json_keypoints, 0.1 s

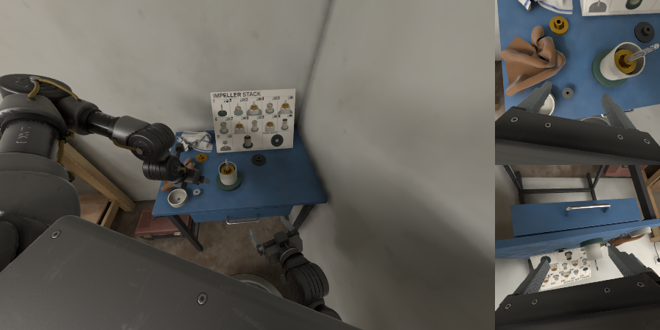R 346 19 870, 67 57 -47, -65 76 0, 110. L 423 339 916, 46 2 -89, 6 -100 0, 94. Base. Head 18 50. Camera 124 24 1457, 61 20 -77, 31 -95 0
{"right": {"points": [265.2, -49.6, 925.8, 387.9, -30.3, 869.3, 303.6, 68.8, 869.8]}, "left": {"points": [367.2, 335.9, 1022.4, 426.0, 281.9, 916.2, 419.3, 395.4, 915.7]}, "base": [0.0, 0.0, 0.000], "head": [0.313, 0.874]}

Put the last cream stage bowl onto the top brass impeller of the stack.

{"right": {"points": [265.1, -49.7, 926.0, 387.8, -30.5, 869.5, 303.7, 68.6, 870.0]}, "left": {"points": [343.6, 372.3, 1001.4, 402.9, 322.1, 893.8, 389.3, 435.0, 893.6]}, "base": [0.1, 0.0, 0.000]}
